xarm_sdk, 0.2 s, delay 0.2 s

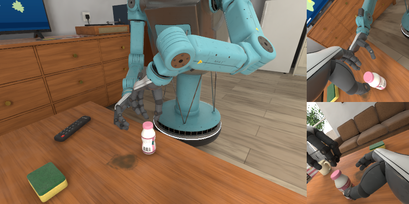R 595 113 528, 19 92 -34, 98 -21 0, 66, tips 15 6 124, 21 87 126, 4 87 125. L 610 184 588, 0 1 -100, 5 100 1, 52, tips 15 -14 124, 24 -80 125, 6 -81 125. Camera 941 481 837, -69 -58 -43, -63 78 -3
right.set_servo_cartesian([595.2, 113.0, 528.3, -179.6, -69.9, 77.7])
right.set_gripper_position(583)
right.move_thumb(14.9, 6.3, 124.2)
right.move_index(21.1, 86.9, 125.6)
right.move_middle(4.1, 87.3, 125.3)
left.set_servo_cartesian([609.9, 183.7, 587.9, 179.7, 0.0, 177.0])
left.set_gripper_position(459)
left.move_thumb(15.2, -13.7, 124.0)
left.move_index(23.8, -80.5, 125.3)
left.move_middle(6.2, -80.6, 125.1)

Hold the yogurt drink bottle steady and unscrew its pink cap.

right.set_servo_cartesian([603.2, 148.6, 514.5, -179.6, -69.9, 77.7])
right.set_gripper_position(545)
right.move_thumb(14.9, 8.5, 124.2)
right.move_index(21.1, 84.9, 125.6)
right.move_middle(4.1, 85.3, 125.3)
left.set_servo_cartesian([609.6, 182.3, 565.5, 179.7, 0.0, 177.0])
left.set_gripper_position(329)
left.move_thumb(15.2, -25.6, 123.0)
left.move_index(23.8, -74.1, 124.4)
left.move_middle(6.2, -74.3, 124.2)
